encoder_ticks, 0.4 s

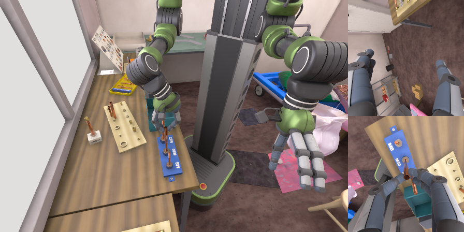R joints -29 1 86 38 -91 82, 381 17 168, 3 -1 -100, 59 -81 3, 9, tips 0 -10 145, 12 12 145, -12 21 146. L joints 29 -23 122 0 -94 1, 380 389 273, 62 35 -71, -61 -35 -71, 126, tips 0 75 145, 12 -74 147, -12 -74 147. Torso joints 843. Base. Camera 697 317 601, -58 -49 -65, -65 76 1
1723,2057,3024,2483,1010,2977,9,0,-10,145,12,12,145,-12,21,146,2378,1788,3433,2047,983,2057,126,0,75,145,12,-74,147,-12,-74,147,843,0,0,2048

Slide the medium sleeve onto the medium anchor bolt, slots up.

1722,2076,2908,2485,1088,2916,0,0,-4,143,12,7,143,-12,21,146,2378,1788,3433,2047,983,2056,126,0,75,145,12,-74,147,-12,-74,147,843,0,0,2048
